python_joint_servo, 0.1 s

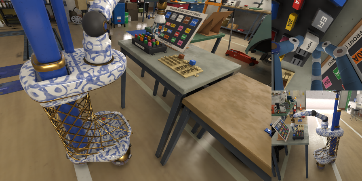R joints -45 60 -55 65 48 77 -6, 613 193 940, -1 1 -100, 100 1 -1, 15, tips 0 -36 146, 5 2 146, -5 2 146. Torso joints 533. Base. Camera -129 -655 1254, 44 64 -63, 85 -52 7
arm.servo_j([-0.790, 1.044, -0.966, 1.141, 0.830, 1.338, -0.101])
arm.gripper.move(0.015)
arm.move_thumb(0.000, -0.036, 0.146)
arm.move_index(0.005, 0.002, 0.146)
arm.move_middle(-0.005, 0.002, 0.146)
torso.move(0.533)
base.move(0.000, 0.000, 0.000)

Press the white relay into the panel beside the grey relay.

arm.servo_j([-0.788, 1.058, -0.957, 1.147, 0.832, 1.321, -0.103])
arm.gripper.move(0.032)
arm.move_thumb(0.000, -0.008, 0.135)
arm.move_index(-0.026, -0.015, 0.116)
arm.move_middle(0.029, -0.017, 0.115)
